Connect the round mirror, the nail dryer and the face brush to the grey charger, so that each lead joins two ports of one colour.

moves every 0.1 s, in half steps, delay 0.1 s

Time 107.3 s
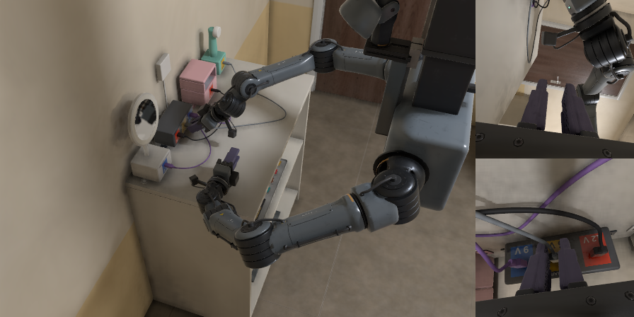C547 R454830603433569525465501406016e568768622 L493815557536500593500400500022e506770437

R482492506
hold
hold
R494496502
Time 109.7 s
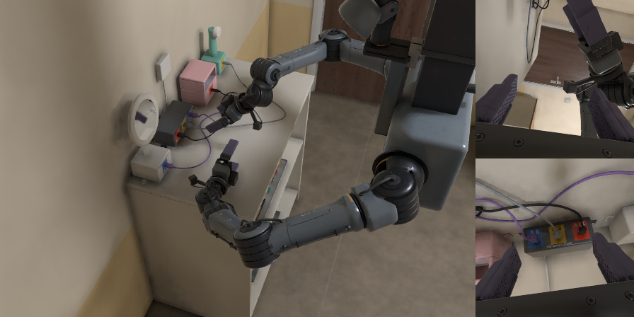C547 R475814595432569525465500406094e576765631 L493815557536500593500400500093e506770437

hold
hold
hold
hold
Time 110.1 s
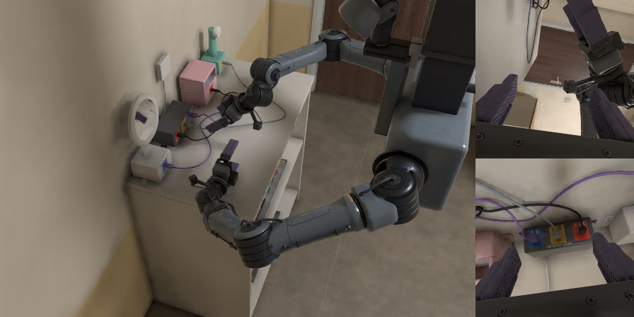C547 R475814595432569525465500406094e576765631 L493815557536500593500400500093e506770437

hold
hold
hold
hold
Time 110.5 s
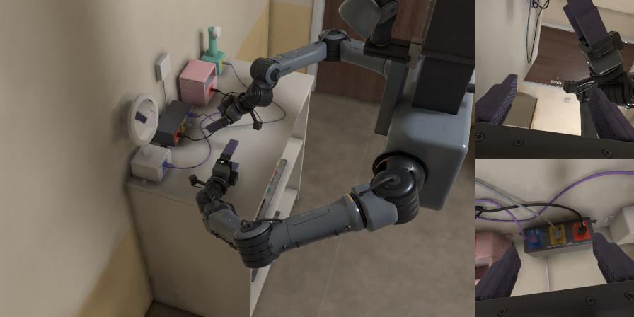C547 R475814595432569525465500406094e576765631 L493815557536500593500400500093e506770437

done
